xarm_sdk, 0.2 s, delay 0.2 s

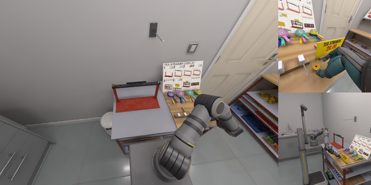R 297 -443 870, 45 28 -85, 53 -85 0, 20, tips 13 16 105, 13 62 105, 5 36 63. Base. Head -8 47. Camera 18 147 1553, 68 -9 -73, -14 -99 0
arm.set_servo_cartesian([297.5, -443.1, 870.1, -179.8, -32.0, 31.9])
arm.set_gripper_position(213)
arm.move_thumb(12.6, 16.5, 104.6)
arm.move_index(12.5, 62.2, 105.2)
arm.move_middle(5.5, 36.3, 62.7)
base.move(0.0, 0.0, 0.0)
head.move(-8.0, 47.1)

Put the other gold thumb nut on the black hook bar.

arm.set_servo_cartesian([314.2, -434.0, 842.2, -179.8, -32.0, 31.9])
arm.set_gripper_position(226)
arm.move_thumb(13.0, 15.4, 104.6)
arm.move_index(12.5, 63.0, 105.1)
arm.move_middle(5.4, 36.3, 63.1)
